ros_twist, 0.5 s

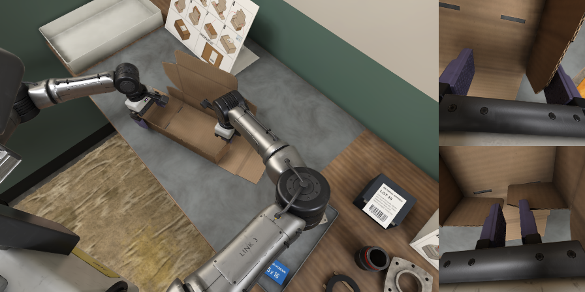R 581 -106 77, 3 0 -100, 100 -3 3, 22. L 540 189 50, -1 -24 -97, -100 5 0, 94. Base. Camera 193 -299 878, 38 23 -90, 48 -88 -2

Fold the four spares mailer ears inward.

right_twist: {linear: {x: 0.000, y: 0.000, z: 0.000}, angular: {x: 0.00, y: 0.00, z: 0.00}}
right_gripper: {position: 0.022}
left_twist: {linear: {x: 0.087, y: -0.108, z: -0.011}, angular: {x: -0.04, y: 0.00, z: -0.01}}
left_gripper: {position: 0.094}
cmd_vel: {linear: {x: 0.000, y: 0.000}, angular: {z: 0.000}}
